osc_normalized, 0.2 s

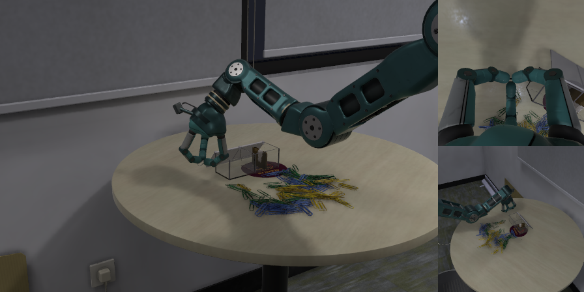R 641 168 51, 20 7 -98, -2 -100 -7, 8, tips 0 -12 135, 9 5 135, -13 7 136. Camera -437 793 524, 80 -50 -32, -53 -85 0

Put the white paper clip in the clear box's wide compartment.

[0.009, -0.093, 0.115, -0.027, 0.065, 0.014, 1.00, 0.000, 0.000, 0.000, 0.000, 0.000, 0.000, 0.000, 0.000, 0.000]
